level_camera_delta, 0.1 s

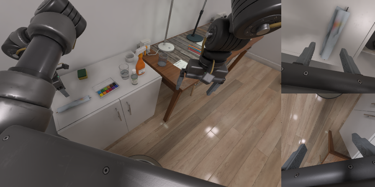R 213 330 275, 0 100 0, -97 0 24, 110. L -452 496 395, 0 100 0, 64 0 -76, 60. Base. Camera 617, 0 79 61, 100 0 0

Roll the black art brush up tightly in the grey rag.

L501503499501500501500 B500500500
